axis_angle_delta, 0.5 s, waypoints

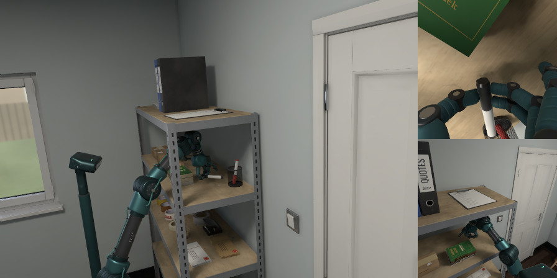R 571 212 1339, 24 9 -97, 72 65 24, 13, tips 0 -19 129, 35 78 145, 12 11 131, -12 12 130, -35 84 142. Camera 67 -1363 1884, 32 93 -20, 94 -34 -7

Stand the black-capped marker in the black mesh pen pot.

position: 4.0 -2.1 5.0; rotation: 0.49 -0.44 -0.76 35.3; gripper: 0.0; thumb: 0.0 0.7 -0.3; index: 0.0 -0.1 0.0; middle: 0.0 -0.6 -0.3; ring: 0.0 -0.5 -0.2; little: 0.0 -0.3 0.2
